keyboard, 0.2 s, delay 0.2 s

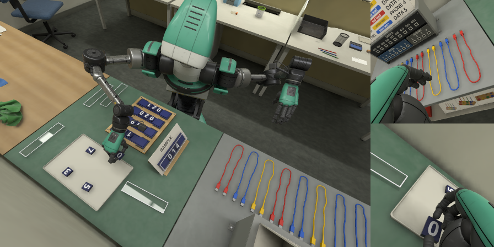R -226 770 359, 3 100 -7, -46 -5 -89, 17, tips 17 24 107, 17 68 108, 7 44 67, -10 40 60, -21 40 54. L 472 606 540, 0 100 0, 25 0 97, 96, tips 15 12 123, 21 -106 124, 4 -106 125, -13 -107 122, -28 -104 102. Base. Camera 821, 7 81 59, 100 -9 0

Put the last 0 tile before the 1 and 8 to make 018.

R> d14 f9 w36 k2 e1 l1 x15 middle 0 1 -1 ring 0 1 -2 little 0 1 -2
